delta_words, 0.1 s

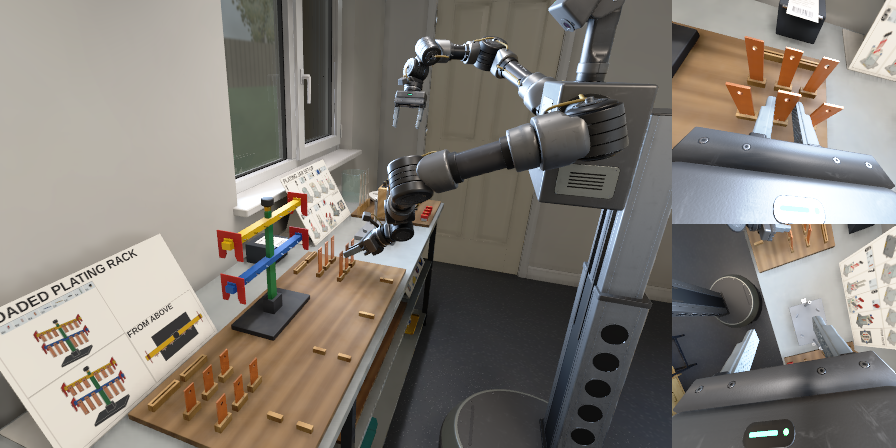R 267 178 1531, -17 92 -34, -90 -1 43, 76. L 50 562 1212, -76 57 30, 37 0 93, 25. Base. Camera 654, 0 36 93, 100 -1 0

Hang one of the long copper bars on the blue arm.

R right 0 L left 2 up 33 near 14 tipnear 1 tipright 2 close 24 B500500500
